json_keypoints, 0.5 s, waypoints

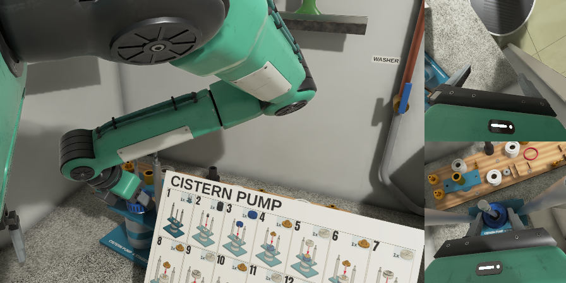R 464 -281 918, 33 -47 -81, -81 -58 0, 56. L 347 3 942, 0 0 -100, 0 100 0, 110. Base. Camera -203 -198 1402, 83 -32 -46, -36 -93 0
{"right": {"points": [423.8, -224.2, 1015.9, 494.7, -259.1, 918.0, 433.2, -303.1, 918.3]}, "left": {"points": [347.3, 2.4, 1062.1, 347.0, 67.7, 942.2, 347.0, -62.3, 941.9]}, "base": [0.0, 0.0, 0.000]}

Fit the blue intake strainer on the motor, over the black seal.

{"right": {"points": [423.9, -225.0, 1005.2, 490.9, -262.4, 907.3, 437.4, -300.8, 907.5]}, "left": {"points": [347.1, 2.5, 1062.1, 346.9, 67.6, 942.2, 346.9, -62.4, 942.0]}, "base": [0.0, -0.1, 0.000]}
